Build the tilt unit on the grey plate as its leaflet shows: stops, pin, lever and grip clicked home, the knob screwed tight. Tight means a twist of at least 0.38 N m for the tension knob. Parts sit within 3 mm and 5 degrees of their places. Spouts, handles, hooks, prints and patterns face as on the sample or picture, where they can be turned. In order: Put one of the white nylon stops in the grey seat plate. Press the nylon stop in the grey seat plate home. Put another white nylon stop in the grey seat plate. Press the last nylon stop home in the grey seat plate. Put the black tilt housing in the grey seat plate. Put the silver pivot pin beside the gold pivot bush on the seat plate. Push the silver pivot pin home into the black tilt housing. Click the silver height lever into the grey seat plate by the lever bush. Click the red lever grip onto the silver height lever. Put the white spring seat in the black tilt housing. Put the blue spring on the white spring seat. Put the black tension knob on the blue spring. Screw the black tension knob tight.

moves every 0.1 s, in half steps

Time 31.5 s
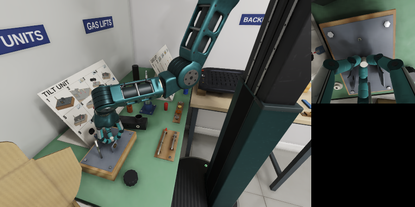C535 R449615357500600500556500417013t500486652i514508652m488507652e520547366

R500510500
R500508500
R500506500
R500506500
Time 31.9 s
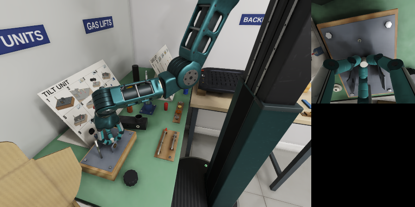C535 R449616357500600500556500417013t500486652i514508652m488507652e520547366

Ri490493494m511495494
Ri490493494m511495494
Ri490493494m511495494
Ri490493495m511495495
Rt500506498i493495497m508496496
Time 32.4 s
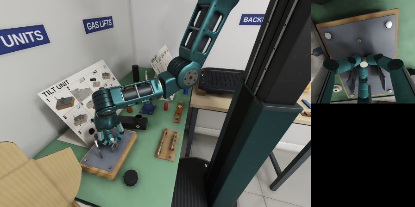C535 R449617357500600500556500417013t500486652i514508652m488507652e520547366

Rt500502499i497498499m503499499
Rt500499500i501500500m499500500
Rt500499500m499501500
Rt500498500i502501500m499501500
